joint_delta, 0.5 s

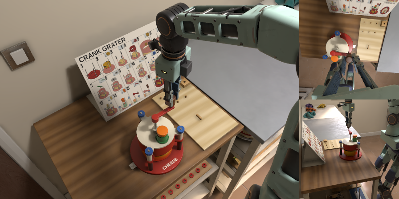R joints 64 15 63 106 -14 68 -17, 441 -73 274, 0 0 -100, 34 -94 0, 24. Torso joints 396. Base. Camera 48 268 889, 54 -35 -77, -59 -81 -5

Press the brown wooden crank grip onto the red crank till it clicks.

R482515488522484471519491 B500500500
